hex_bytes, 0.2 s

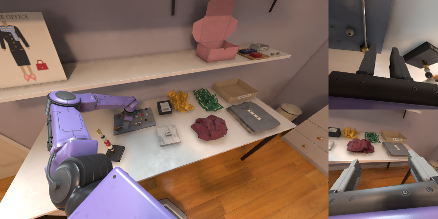R 530 384 -117, 3 12 99, 92 -38 2, 94. L -287 656 494, -37 92 -15, 27 -5 -96, 30. Head 34 45. Camera 1543, 0 71 71, 100 0 0

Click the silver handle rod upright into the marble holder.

8008008008008008000007056F48A282C74B7B4AF1800800
